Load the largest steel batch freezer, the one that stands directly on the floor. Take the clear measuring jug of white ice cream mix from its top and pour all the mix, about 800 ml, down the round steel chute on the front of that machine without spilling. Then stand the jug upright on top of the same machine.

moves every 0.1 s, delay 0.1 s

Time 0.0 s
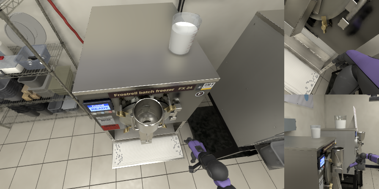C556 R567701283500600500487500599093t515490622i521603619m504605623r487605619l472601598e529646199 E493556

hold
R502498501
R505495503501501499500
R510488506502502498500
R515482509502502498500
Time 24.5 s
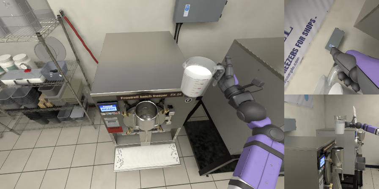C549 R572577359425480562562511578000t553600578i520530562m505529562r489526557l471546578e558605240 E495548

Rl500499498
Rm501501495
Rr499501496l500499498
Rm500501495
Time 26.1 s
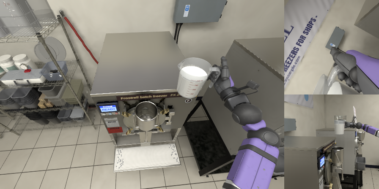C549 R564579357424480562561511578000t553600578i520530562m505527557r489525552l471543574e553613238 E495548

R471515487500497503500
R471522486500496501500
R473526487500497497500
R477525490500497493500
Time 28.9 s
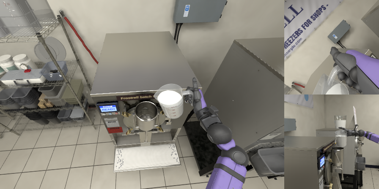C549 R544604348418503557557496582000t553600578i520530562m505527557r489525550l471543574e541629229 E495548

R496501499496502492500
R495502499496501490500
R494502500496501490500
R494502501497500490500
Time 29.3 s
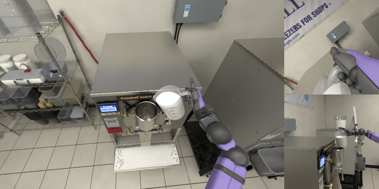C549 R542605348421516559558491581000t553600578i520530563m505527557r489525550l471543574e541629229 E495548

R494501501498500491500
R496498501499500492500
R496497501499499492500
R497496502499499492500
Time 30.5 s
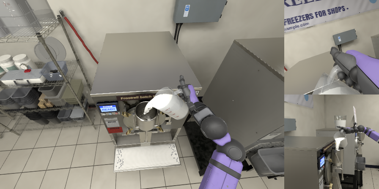C549 R535606349432546557548469582000t553600578i521531562m505527557r489525549l471542573e538628232 E495548

R494494501500498490500
R494494501499498489500
R494495501499498489500
R493494502500498489500
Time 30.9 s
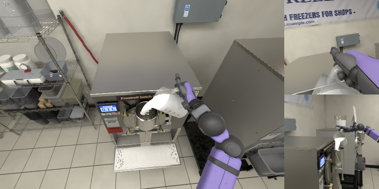C549 R533605349437554556542463583000t553600578i521531562m505527557r489525549l471542573e538627234 E495548

R493495502500498489500
R492494502500498489500
R491495501500497488500
R491494501500497488500
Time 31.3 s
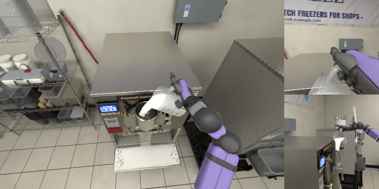C549 R529603350446564555531455584000t553600578i521531562m505527557r489524549l471542573e536625237 E495548

R492495501500498488500
R491495501500498488500
R490495501500497488500
R491495501500497488500
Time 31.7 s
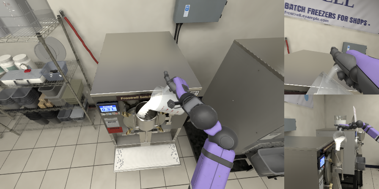C549 R526602350454571554521450584000t553600578i521530562m505527557r489525549l471542573e535625238 E495548

R491496500500498488500
R490497500500498489500
R490497501500498489500
R491497501500498489500
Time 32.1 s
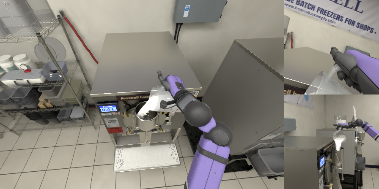C549 R522602350466577553508446584000t553600578i521530562m505527557r489525549l471542573e533623241 E495548

R490497500500498489500
R490497500501498489500
R490498500501498489500
R489499500500498490500
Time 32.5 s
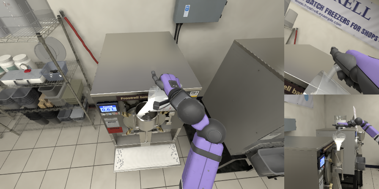C549 R519601350476581554499444583000t553600578i521530562m505527557r489525549l471542573e531623242 E495548

R489499499500498490500
R490498499501498490500
R487498499501498489500
R485498499501498488500
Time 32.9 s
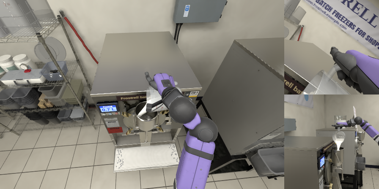C549 R514601350488583555487444582000t553600578i521530562m505527557r489525549l471542573e526624243 E495548

R484499499501497488500
R486499498502498489500
R488499498502498490500
R490500498501499492500
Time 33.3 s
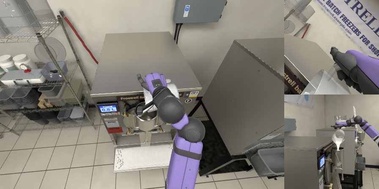C549 R508600349498582556476445580000t553600578i521530562m505527557r489525549l471542573e522625243 E495548

R494499499501499494500t501500500
R495500499500499496500t503500500
R498500500t504499501
R499500500500500499500t504499501
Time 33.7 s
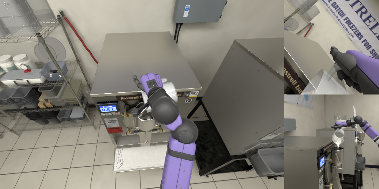C549 R506600349503582557470446579000t555600578i521530562m505527557r489525549l471542573e519626243 E495548

R500500500t505498501
Rt507497501
hold
hold
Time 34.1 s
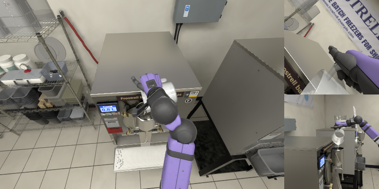C549 R506600349504582557470446579000t563597579i521530562m505527557r489525549l471542573e519626243 E495548

R502499501500500501500
R503499501500500503500
R504499500499500503500
R504499500499500503500
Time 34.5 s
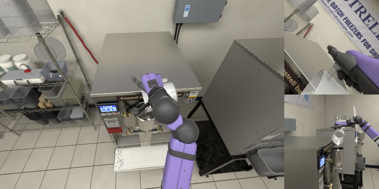C549 R507600349501582557472445579000t564596579i521530562m505527557r489525549l471542573e520625243 E495548

R505498501499500505500
R507498502498500506500
R509497502498500507500
R510497502498500509500
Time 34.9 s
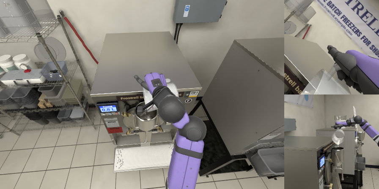C549 R509600350495583556476445580000t564596579i521530562m505527557r489525549l471542573e523624244 E495548

R512498502498500511500
R513496502498500513500
R516495502497500514500
R517494503497500516500
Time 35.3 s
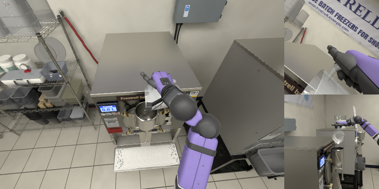C549 R513599350480582553487444582000t564596579i521530562m505527557r489525549l471542573e528621245 E495548

R518493503497501517500
R518494503497501517500
R519493503497501518500
R518493502497501519500
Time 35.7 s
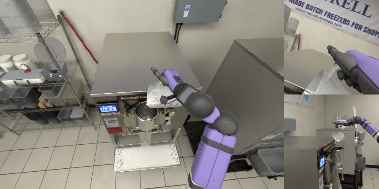C549 R520596352460577550502446584000t564596579i521530562m505527557r489525549l471542573e536617245 E495548

R518493502497501519500
R517493502497501518500t498500500
R516493501497501518500t497501500
R515493501497502518500t496502500
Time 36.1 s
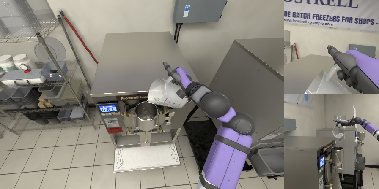C549 R528592352438563547519454587000t563596579i521530562m505527557r489524549l471542573e543614244 E495548

R514492502497501518500t494503499
R513492502496501518500
R512492502496501519500
R510493502496500519500t497501499
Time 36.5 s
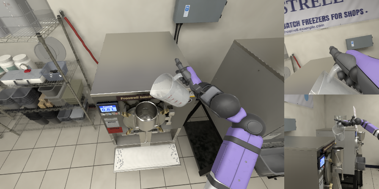C549 R533588353424546546532466588000t557599579i521530562m505527557r489524549l471542573e547611244 E495548

R507492504497500518500
R503491507497501518500
R499491508497501519500t499500500
R494490510498502519500
